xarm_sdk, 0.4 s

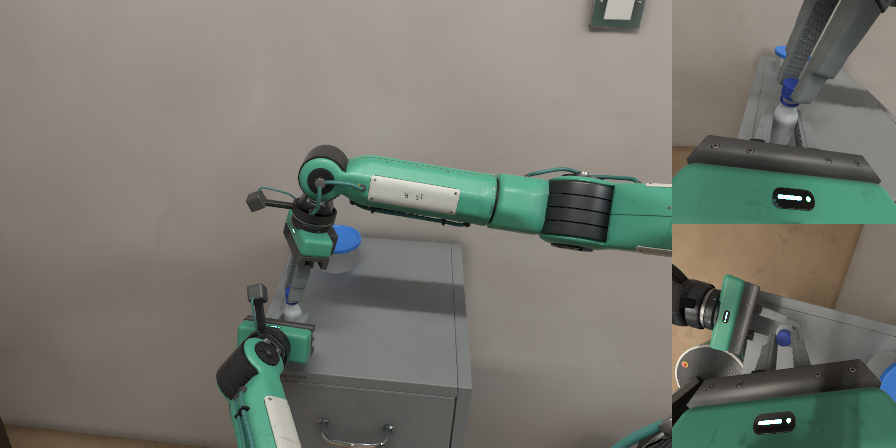R 743 125 101, 10 24 -97, 93 -36 0, 20. L 750 121 41, 61 -75 -26, -77 -63 0, 29. Camera 48 561 673, 70 -53 -48, -60 -80 0
right.set_servo_cartesian([742.8, 125.2, 101.3, 179.9, -15.2, 69.1])
right.set_gripper_position(158)
left.set_servo_cartesian([749.6, 121.3, 40.5, 179.5, -74.9, -50.2])
left.set_gripper_position(222)

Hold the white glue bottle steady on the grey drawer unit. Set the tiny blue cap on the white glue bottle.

right.set_servo_cartesian([742.1, 126.2, 98.0, 179.9, -15.0, 39.6])
right.set_gripper_position(3)
left.set_servo_cartesian([750.0, 121.5, 40.1, 179.5, -74.8, -50.1])
left.set_gripper_position(2)
